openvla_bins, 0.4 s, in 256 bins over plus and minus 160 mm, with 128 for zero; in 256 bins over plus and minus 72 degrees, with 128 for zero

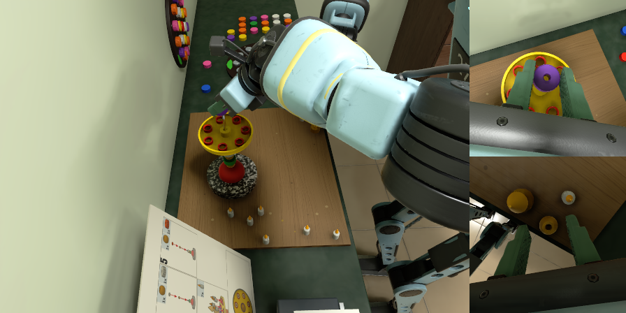R 239 -133 958, -7 74 67, -69 -52 50, 42. L -31 -107 677, -52 22 83, 52 -68 51, 29. Base. Camera 1535, -8 -64 -77

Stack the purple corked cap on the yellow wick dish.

128 136 137 128 128 128 97 132 134 135 128 128 128 0 128 128 128
